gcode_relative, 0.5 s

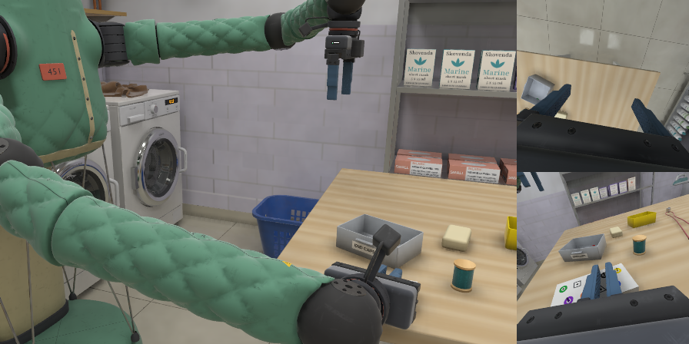R 1048 -282 832, 10 98 -19, 99 -10 0, 11. L 853 124 1046, 0 0 -100, 0 100 0, 110. Camera 1122 -904 1157, -40 87 -28, 91 42 1

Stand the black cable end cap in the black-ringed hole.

T1 G91 G1 X-3.7 Y-5.1 Z33.5 A0.1 B0.1 C-0.4 S51.0
